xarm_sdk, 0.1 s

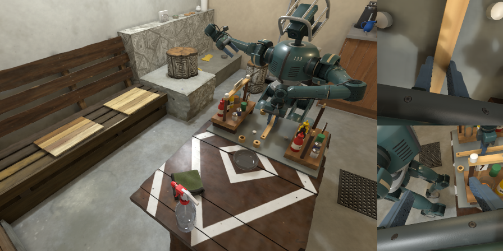R 326 -257 341, -25 79 -56, 95 30 0, 92. L 445 137 55, 0 0 -100, 20 -98 0, 23. Base. Camera 1406 485 784, -52 -58 -63, -73 68 -3
right.set_servo_cartesian([325.5, -257.3, 340.6, -179.7, -55.6, 107.4])
right.set_gripper_position(713)
left.set_servo_cartesian([444.8, 137.4, 54.7, -179.9, -0.2, 11.3])
left.set_gripper_position(176)
base.move(0.0, 0.0, 0.0)

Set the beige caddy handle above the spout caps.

right.set_servo_cartesian([325.5, -257.4, 340.2, -179.7, -55.6, 107.4])
left.set_servo_cartesian([443.6, 174.2, 93.8, -179.8, -0.1, 11.3])
left.set_gripper_position(100)
base.move(0.0, -0.2, 0.0)
